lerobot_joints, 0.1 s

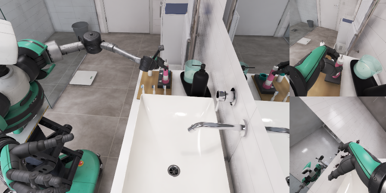R joints 44 22 19 136 7 -78 86, 503 -379 453, 96 26 1, 26 -94 22, 96, tips 15 -12 123, 21 106 124, 4 106 125, -13 107 122, -28 104 102. L joints 100 39 -97 69 -143 96 -18, 690 402 135, 66 32 -68, 43 -90 0, 20, tips 15 -30 124, 24 -65 125, 6 -64 125, -10 -40 60, -21 -41 54. Torso joints 222. Base. Camera 690 -557 791, -10 72 -68, 99 10 -4
{"right_j1.pos": 44.3, "right_j2.pos": 22.4, "right_j3.pos": 19.1, "right_j4.pos": 135.8, "right_j5.pos": 6.8, "right_j6.pos": -77.8, "right_j7.pos": 85.6, "right_grip.pos": 100, "right_thumb_x.pos": 14.9, "right_thumb_y.pos": -12.0, "right_thumb_z.pos": 123.1, "right_index_x.pos": 21.1, "right_index_y.pos": 105.6, "right_index_z.pos": 124.2, "right_middle_x.pos": 3.9, "right_middle_y.pos": 106.3, "right_middle_z.pos": 125.3, "right_ring_x.pos": -12.6, "right_ring_y.pos": 106.7, "right_ring_z.pos": 121.6, "right_little_x.pos": -28.1, "right_little_y.pos": 104.4, "right_little_z.pos": 102.2, "left_j1.pos": 99.6, "left_j2.pos": 38.8, "left_j3.pos": -97.4, "left_j4.pos": 69.2, "left_j5.pos": -142.9, "left_j6.pos": 96.2, "left_j7.pos": -18.0, "left_grip.pos": 21, "left_thumb_x.pos": 15.2, "left_thumb_y.pos": -29.7, "left_thumb_z.pos": 124.5, "left_index_x.pos": 23.7, "left_index_y.pos": -65.0, "left_index_z.pos": 124.9, "left_middle_x.pos": 5.7, "left_middle_y.pos": -64.1, "left_middle_z.pos": 125.2, "left_ring_x.pos": -9.6, "left_ring_y.pos": -40.3, "left_ring_z.pos": 60.3, "left_little_x.pos": -20.7, "left_little_y.pos": -40.5, "left_little_z.pos": 54.2, "t1.pos": 222.5, "forward.pos": 0.0, "left.pos": 0.0, "turn_left.pos": 0.0}

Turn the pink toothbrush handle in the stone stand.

{"right_j1.pos": 44.2, "right_j2.pos": 22.4, "right_j3.pos": 19.1, "right_j4.pos": 135.8, "right_j5.pos": 6.7, "right_j6.pos": -77.8, "right_j7.pos": 85.6, "right_grip.pos": 100, "right_thumb_x.pos": 14.9, "right_thumb_y.pos": -12.0, "right_thumb_z.pos": 123.1, "right_index_x.pos": 21.1, "right_index_y.pos": 105.6, "right_index_z.pos": 124.2, "right_middle_x.pos": 3.9, "right_middle_y.pos": 106.3, "right_middle_z.pos": 125.3, "right_ring_x.pos": -12.6, "right_ring_y.pos": 106.7, "right_ring_z.pos": 121.6, "right_little_x.pos": -28.1, "right_little_y.pos": 104.3, "right_little_z.pos": 102.2, "left_j1.pos": 100.3, "left_j2.pos": 45.5, "left_j3.pos": -97.9, "left_j4.pos": 77.7, "left_j5.pos": -144.4, "left_j6.pos": 89.6, "left_j7.pos": -22.2, "left_grip.pos": 5, "left_thumb_x.pos": 17.2, "left_thumb_y.pos": -53.6, "left_thumb_z.pos": 116.1, "left_index_x.pos": 22.3, "left_index_y.pos": -54.6, "left_index_z.pos": 121.4, "left_middle_x.pos": 5.4, "left_middle_y.pos": -52.4, "left_middle_z.pos": 120.4, "left_ring_x.pos": -9.6, "left_ring_y.pos": -40.8, "left_ring_z.pos": 57.6, "left_little_x.pos": -20.8, "left_little_y.pos": -40.4, "left_little_z.pos": 52.5, "t1.pos": 222.5, "forward.pos": 0.0, "left.pos": 0.1, "turn_left.pos": 0.0}
